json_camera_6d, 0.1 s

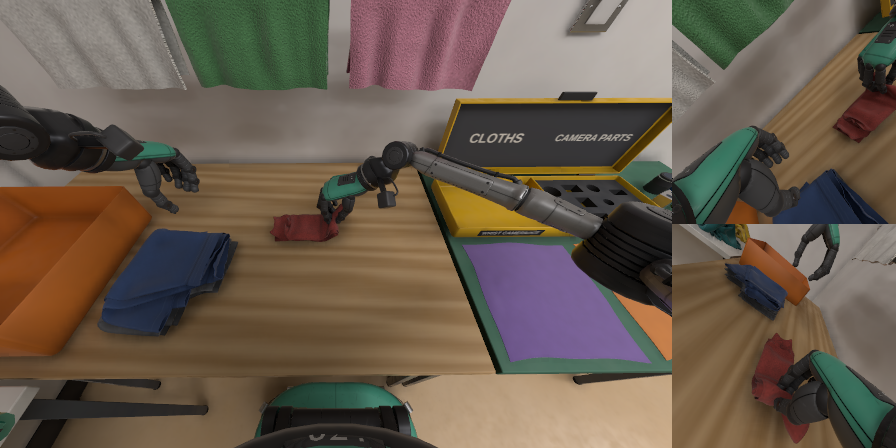R -5 -13 558, -11 63 77, -98 -19 1, 4, tips 14 37 125, 21 57 126, 4 57 126, -13 51 122, -28 51 109. L -293 -53 425, 0 64 77, -17 76 -63, 42, tips 15 -18 124, 21 -75 125, 4 -75 125, -12 -76 122, -28 -78 109. Base. Head 0 41. Camera 464, 0 -64 -77
{"right": {"position": [-0.005, -0.013, 0.558], "rotation": [-0.153, 0.750, -0.643, -0.982, -0.188, 0.015], "gripper": 0.004, "thumb": [0.014, 0.037, 0.125], "index": [0.021, 0.057, 0.126], "middle": [0.004, 0.057, 0.126], "ring": [-0.013, 0.051, 0.122], "little": [-0.028, 0.051, 0.109]}, "left": {"position": [-0.293, -0.053, 0.425], "rotation": [0.985, 0.136, -0.106, -0.172, 0.760, -0.627], "gripper": 0.042, "thumb": [0.015, -0.018, 0.124], "index": [0.021, -0.075, 0.125], "middle": [0.004, -0.075, 0.125], "ring": [-0.012, -0.076, 0.122], "little": [-0.028, -0.078, 0.109]}, "base": [0.000, 0.000, 0.000], "head": [-0.001, 0.721]}

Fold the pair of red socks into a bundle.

{"right": {"position": [-0.012, -0.020, 0.550], "rotation": [-0.137, 0.750, -0.648, -0.988, -0.152, 0.032], "gripper": 0.000, "thumb": [0.017, 0.061, 0.115], "index": [0.020, 0.042, 0.121], "middle": [0.004, 0.051, 0.123], "ring": [-0.013, 0.048, 0.122], "little": [-0.027, 0.051, 0.109]}, "left": {"position": [-0.293, -0.053, 0.426], "rotation": [0.985, 0.136, -0.106, -0.172, 0.760, -0.627], "gripper": 0.042, "thumb": [0.015, -0.018, 0.124], "index": [0.021, -0.076, 0.126], "middle": [0.004, -0.075, 0.125], "ring": [-0.012, -0.076, 0.122], "little": [-0.028, -0.078, 0.109]}, "base": [0.000, 0.000, -0.001], "head": [-0.002, 0.722]}
